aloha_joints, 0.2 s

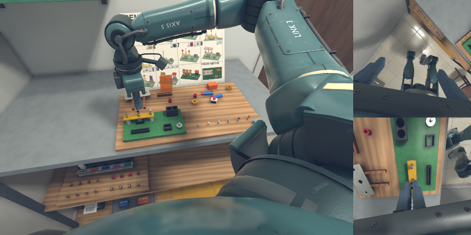R joints 112 44 -114 103 -76 79 -16, 461 -207 108, 0 0 -100, -94 35 0, 5. L joints 147 40 -114 101 133 -98 55, 376 179 340, 0 0 -100, 0 -100 0, 110. Torso joints 332. Base. Head -40 46. Camera 91 -52 441, 53 -45 -72, -65 -76 0
[2.559, 0.692, -1.986, 1.758, 2.330, -1.710, 0.959, 1.00, 1.961, 0.775, -1.993, 1.791, -1.328, 1.379, -0.279, 0.05, 0.332, 0.000, 0.000, 0.000, -0.702, 0.800]

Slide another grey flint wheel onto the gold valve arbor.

[2.559, 0.692, -1.986, 1.758, 2.330, -1.710, 0.959, 1.00, 1.953, 0.775, -1.993, 1.792, -1.335, 1.374, -0.301, 0.00, 0.332, 0.000, 0.000, 0.000, -0.702, 0.800]
